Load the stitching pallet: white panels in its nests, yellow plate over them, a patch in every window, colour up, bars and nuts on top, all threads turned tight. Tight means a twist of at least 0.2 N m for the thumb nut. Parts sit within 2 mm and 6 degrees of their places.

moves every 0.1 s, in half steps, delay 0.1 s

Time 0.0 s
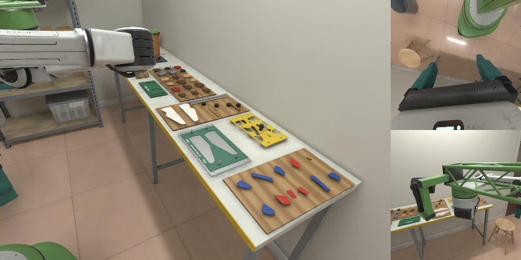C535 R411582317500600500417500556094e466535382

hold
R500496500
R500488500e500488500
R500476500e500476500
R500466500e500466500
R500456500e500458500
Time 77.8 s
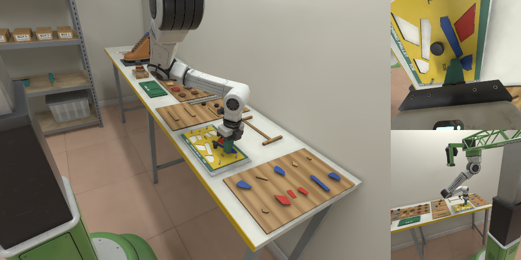C535 R540642420500600500583500556000e471570465

hold
R502492499
R501482497500500500540
R501468491500498500500
R503460480500496500500
R509464454500492500500
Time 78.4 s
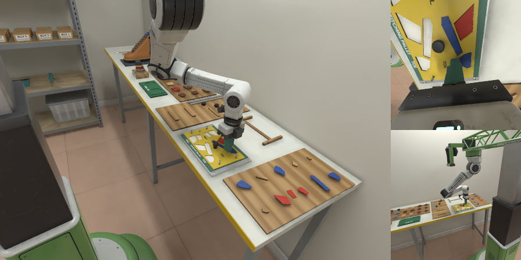C535 R540637419500600500582500557005e473570465

R514474427500486500500
R517486407500482500500e549564446
R519496398500480500500e552572430
R521498393500480500500e566560434
R520500395500480500500e582540451
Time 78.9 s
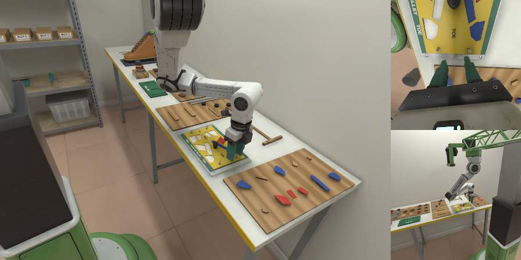C535 R544633399500600500574500567040e482582455

R517510411500482500500e576526462
R512518432500486500500
R507522459
R502522482
R501516497
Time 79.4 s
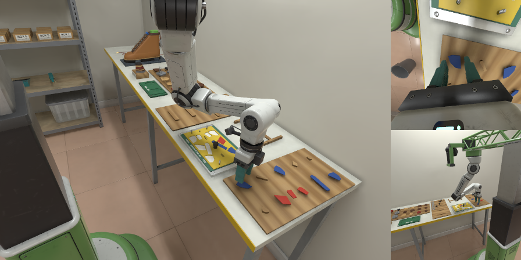C535 R548637378500600500564500577040e497591443

R500508500
R500504500
hold
R500500500500498500500
hold
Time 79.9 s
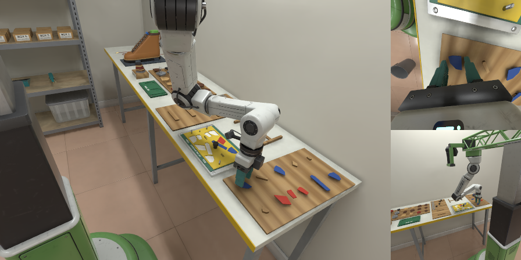C535 R548639378500600500564500577040e497591443

R500498500500500500500
hold
hold
hold
R500508500
R497516499500498500500
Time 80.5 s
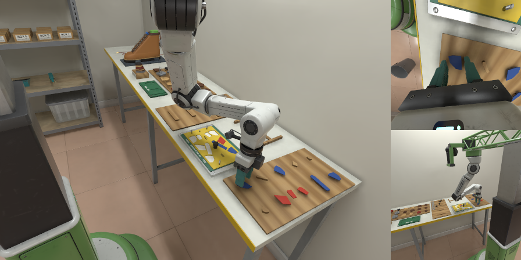C535 R548639378500600500564500577040e497591443

R497518499
R500516500
R500512500
R500506500
hold
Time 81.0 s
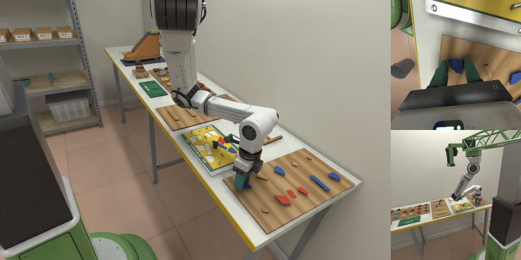C535 R548643378500600500563500578040e497591443

hold
R500500500500500500485
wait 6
R500498500500500500493
R500498500500500500504
hold
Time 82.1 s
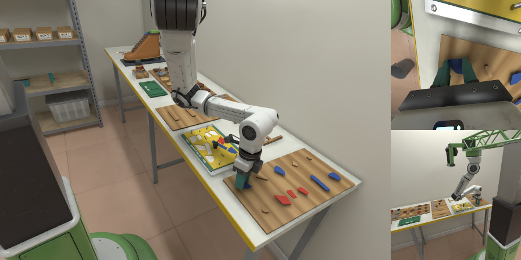C535 R548643378500600500563500578031e497591443

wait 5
R500492500
R500484500
R499472503
R496462512500502500500
R490462538500504500500e484482531
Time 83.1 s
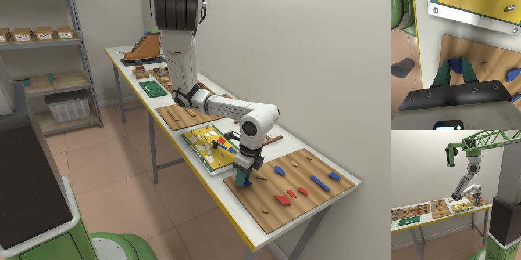C535 R548637379500600500563500577031e497590444

R483470566500508500500e468466554
R476482592500510500500e452446574
R472492606500512500500e441430583
R470498613500512500500e430422578
R469500615501512502500e427418569
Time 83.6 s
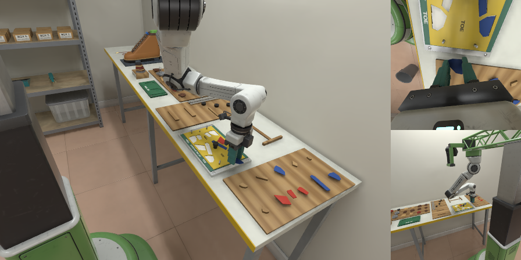C535 R542633400501600500570500572031e487579459

R469500615501512502500e425416559
R469500615500512500500
R469500615500512500500
R469500615500512500500
R470502611500512500500
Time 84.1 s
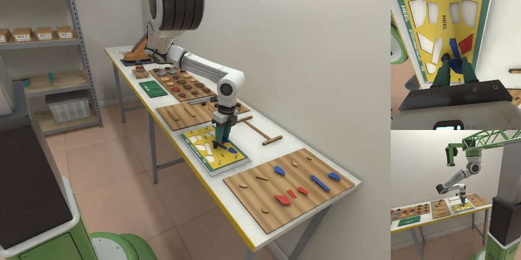C535 R533633435500600500578500562031e465552476

R471506604500510500500
R479516584500508500500
R485528559502506499500
R492530531502504499500
R498526511
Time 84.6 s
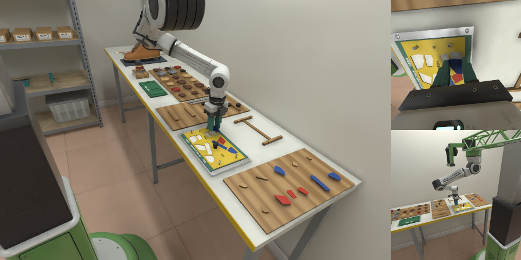C535 R528637454500600500582500557031e458542477

R499518503
R500508500
hold
hold
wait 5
R499504498
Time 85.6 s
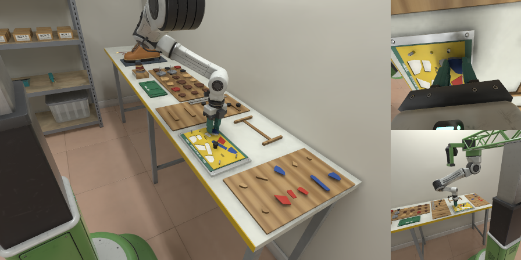C535 R528641455500600500582500557031e458544477

R499508498
R500508500e496510495
R500506500
hold
hold
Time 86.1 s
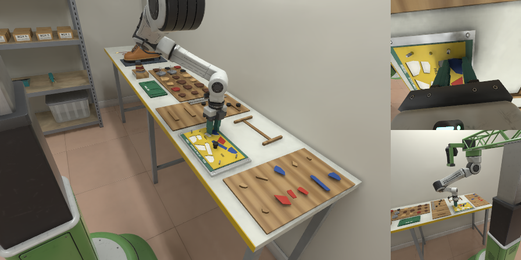C535 R528642454500600500582500557031e458546476

hold
R500500500500502500510
R500500500500502500507
hold
hold
hold
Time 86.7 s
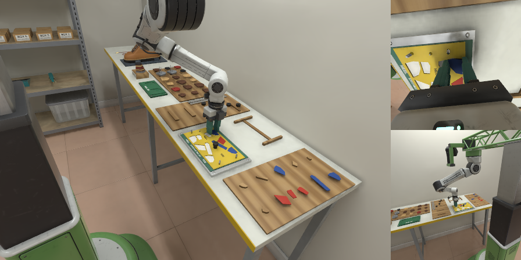C535 R528642454500600500583500556037e458546476

hold
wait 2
R500492500
R499484498500500500506
R502472495
R508462487
